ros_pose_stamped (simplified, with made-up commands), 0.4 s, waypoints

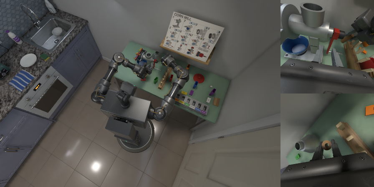R 730 -188 124, 54 0 -84, -55 -76 -35, 26. L 620 -41 150, 86 -20 -47, -22 -97 0, 28. Base. Camera -229 -244 1489, 35 15 -92, 29 -96 -5
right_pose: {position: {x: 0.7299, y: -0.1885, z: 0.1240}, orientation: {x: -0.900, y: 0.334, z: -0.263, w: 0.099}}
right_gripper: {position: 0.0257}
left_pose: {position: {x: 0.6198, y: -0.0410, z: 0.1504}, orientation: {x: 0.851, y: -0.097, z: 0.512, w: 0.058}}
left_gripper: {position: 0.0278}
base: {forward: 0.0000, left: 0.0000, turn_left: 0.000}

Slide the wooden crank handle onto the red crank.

right_pose: {position: {x: 0.6893, y: -0.1939, z: 0.1508}, orientation: {x: -0.860, y: 0.417, z: -0.194, w: 0.220}}
right_gripper: {position: 0.0000}
left_pose: {position: {x: 0.6512, y: -0.0629, z: 0.1282}, orientation: {x: 0.843, y: -0.089, z: 0.529, w: 0.054}}
base: {forward: 0.0001, left: 0.0000, turn_left: 0.000}
